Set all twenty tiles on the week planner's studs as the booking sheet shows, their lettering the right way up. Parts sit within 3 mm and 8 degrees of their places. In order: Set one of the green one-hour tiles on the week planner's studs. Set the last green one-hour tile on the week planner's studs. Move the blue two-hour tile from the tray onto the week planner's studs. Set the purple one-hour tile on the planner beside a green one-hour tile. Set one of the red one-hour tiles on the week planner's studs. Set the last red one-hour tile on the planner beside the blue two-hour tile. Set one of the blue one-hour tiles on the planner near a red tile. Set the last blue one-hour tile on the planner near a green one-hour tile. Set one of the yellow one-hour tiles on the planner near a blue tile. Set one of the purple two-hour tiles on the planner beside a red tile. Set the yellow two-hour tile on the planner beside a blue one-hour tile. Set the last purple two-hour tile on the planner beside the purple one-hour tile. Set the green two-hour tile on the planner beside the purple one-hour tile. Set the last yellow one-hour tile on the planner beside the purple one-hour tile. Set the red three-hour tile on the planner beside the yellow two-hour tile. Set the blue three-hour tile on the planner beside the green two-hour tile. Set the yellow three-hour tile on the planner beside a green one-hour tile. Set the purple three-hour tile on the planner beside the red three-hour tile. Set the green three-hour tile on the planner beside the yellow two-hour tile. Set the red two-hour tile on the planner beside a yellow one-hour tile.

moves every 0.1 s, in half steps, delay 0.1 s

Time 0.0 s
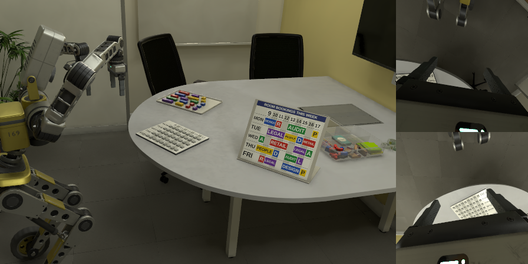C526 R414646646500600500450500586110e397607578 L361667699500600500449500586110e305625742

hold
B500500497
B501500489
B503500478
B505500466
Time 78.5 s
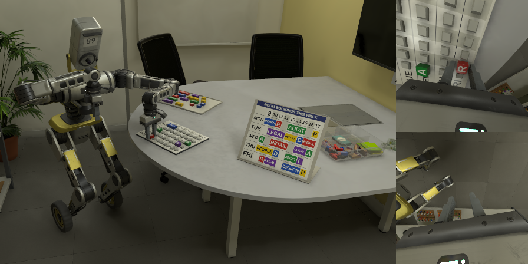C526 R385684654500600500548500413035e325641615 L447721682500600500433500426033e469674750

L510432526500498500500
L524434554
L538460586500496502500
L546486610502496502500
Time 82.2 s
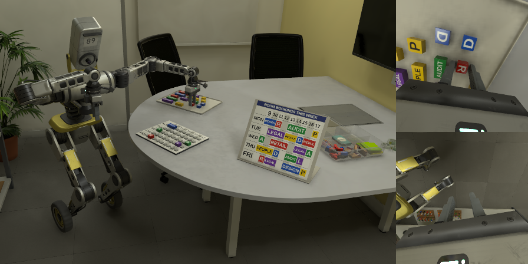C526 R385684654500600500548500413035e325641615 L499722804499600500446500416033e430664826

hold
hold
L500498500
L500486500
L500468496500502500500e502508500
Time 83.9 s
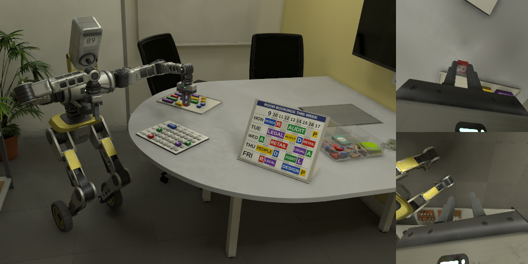C526 R385684655500600500549500413035e325641615 L490705757500600500419500558023e446666815

L480500400498600502500
L480500400498600502500
L480500400500600500500
L480500400500600500500e544504424
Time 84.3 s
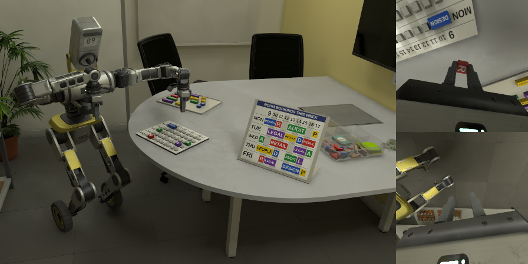C526 R385684655500600500549500413035e325641615 L485705733500600500490500599023e459668798

L480500400498598500500e540502420
L482502404498594500500e532502422
L484512420500580500500e524504432
L488522440500560500500
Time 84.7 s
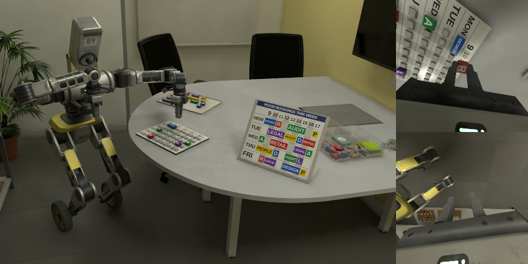C526 R385684654500600500548500413035e325641615 L481706713499600501555500584023e467668781

L494534468498534500500
L498538488498514500500
L500528500
L500514500
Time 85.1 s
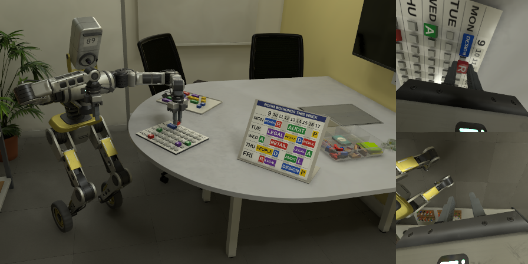C526 R385684655500600500549500413035e325641615 L480713708499600500568500574023e467670778

L500506500
hold
hold
hold
L500510500500498498500
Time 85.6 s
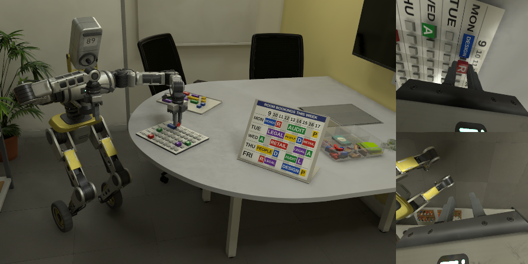C526 R385684654500600500548500413035e325641615 L480714708499600500567501574023e467671778

L502522500
L502528502
L500526500
L500520500
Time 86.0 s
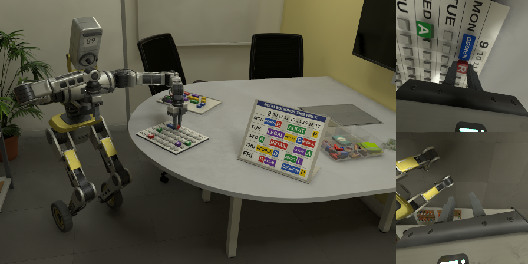C526 R385684655500600500548500413035e325641615 L480719708500600500567500575023e467672779

L500514500
hold
L500502500
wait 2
L500502500500500500510
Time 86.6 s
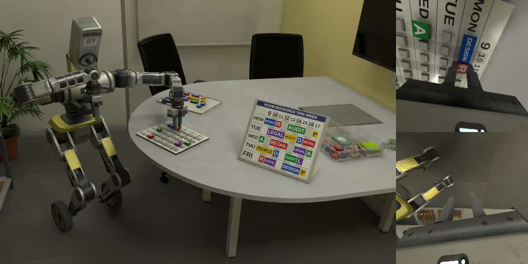C526 R384684654500600500548500413035e325641615 L480721708500600500567500575023e467673779

hold
hold
hold
L500492500
L500478500
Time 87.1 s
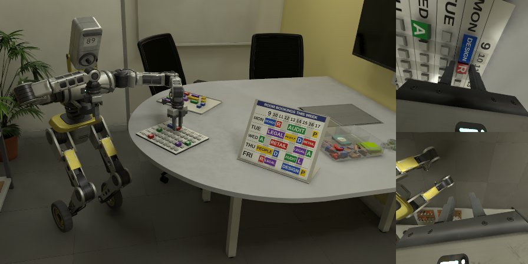C526 R385684654500600500548500413035e325641615 L480721708500600500567500575033e467673779

L502456506500492500500
L508434520500478500500
L516436544500452500500
L524462572500424500500
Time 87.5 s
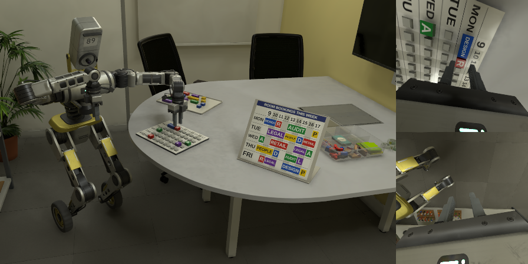C526 R385684654500600500548500413035e325641615 L481712710500600500561500579033e467670780

L530486588500406500500
L532498596500398500500
L532500598500394500500
L534500598500394500500
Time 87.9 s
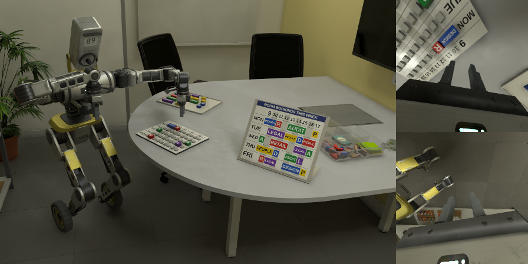C526 R385684655500600500549500413035e325641615 L487707728500600500501500600033e462668794

L534500598500394500500
L534500598500394500500
L532500598500394500500
L534500598500396500500
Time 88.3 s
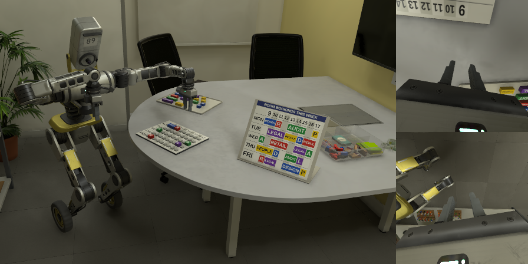C526 R385684654500600500548500413035e325641615 L494707749500600500429500570033e453667807

L534500598500396500500
L534500598500394500500e472500530
L532500598500394500500
L532500598500394500500
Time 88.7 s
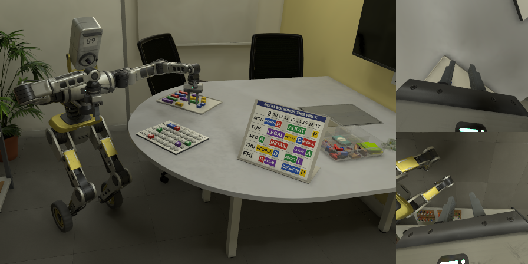C526 R385685654500600500548500413035e325641615 L501707771500600500400500499033e445665815

L532506594502398500500
L530518588502404500500
L524528570500424500500
L514536544500454498500
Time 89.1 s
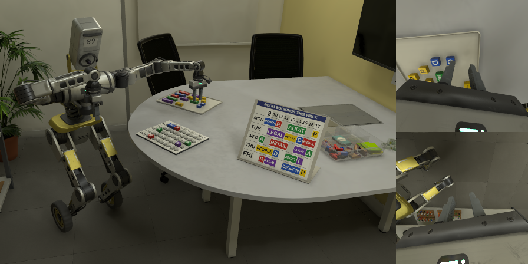C526 R385684654500600500548500413035e325641615 L508709791500600500428500430033e442665818

L508532520502478498500e498506504
L502522506
L502510498500500500500
hold
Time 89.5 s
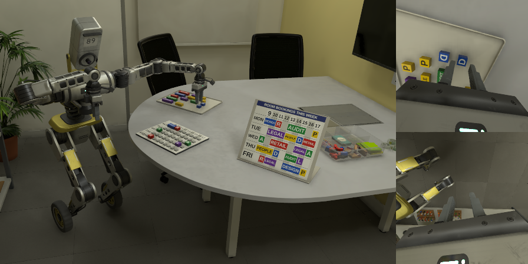C526 R385684655500600500549500413035e325641615 L510715797500600500446500416033e441665819

L500500500
hold
hold
L502514498
L502528498
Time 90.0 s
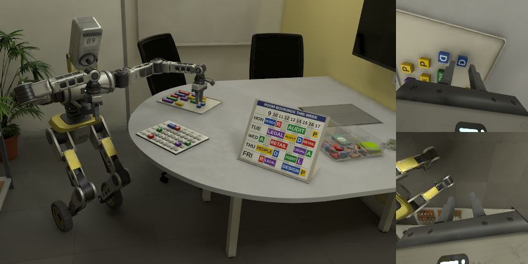C526 R385684654500600500548500413035e325641615 L510716797500600500446500416033e441665819

L502532498
L502528500
L500516500
L500506500
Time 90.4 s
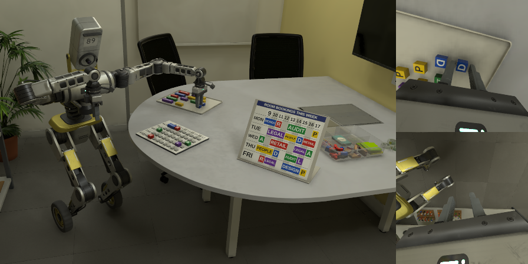C526 R385684654500600500548500413035e325641615 L510722797500600500446500416033e441665819

hold
hold
L500500500500500500467
hold
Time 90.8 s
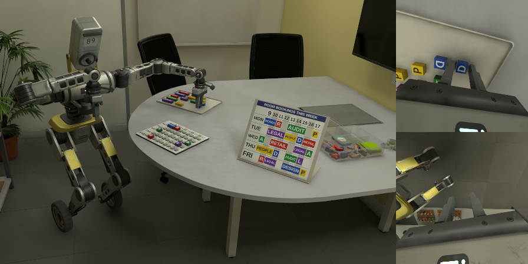C526 R385684654500600500548500413035e325641615 L510722797500600500446500416032e441665819

hold
hold
L500492500
L500478500
L496454492
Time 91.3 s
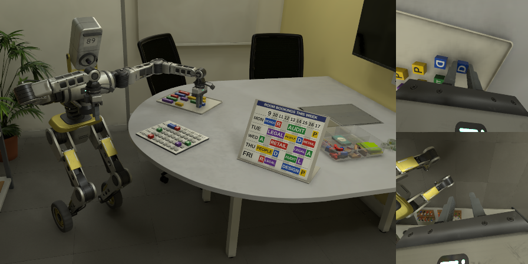C526 R385684654500600500548500413035e325641615 L510720797500600500446500416023e441665819

L490426476500502500500
L478424448
L466448414500504500500
L456476390
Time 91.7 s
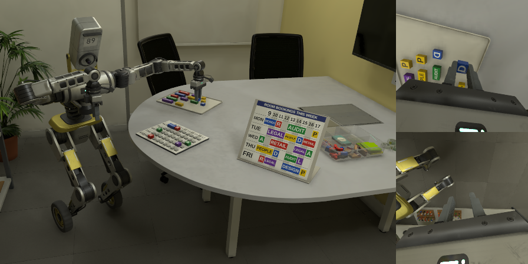C526 R385684655500600500548500413035e325641615 L507707789501600500445501417023e442665818

L453492380500504502500
L451500378500506502500
L451500378498506500500
L451500378498504500500
